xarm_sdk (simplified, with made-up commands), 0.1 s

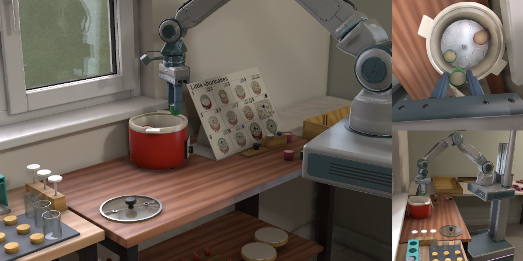R 651 62 862, -1 0 -100, 87 -49 -1, 34. Base. Camera -368 1485 1343, 53 -79 -31, -83 -55 -1
arm.set_servo_cartesian([650.6, 62.0, 862.2, -179.7, 0.0, 61.0])
arm.set_gripper_position(264)
base.move(0.0, 0.0, 0.0)

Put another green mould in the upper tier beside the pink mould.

arm.set_servo_cartesian([689.4, 102.2, 860.8, -179.6, 0.0, 59.4])
arm.set_gripper_position(249)
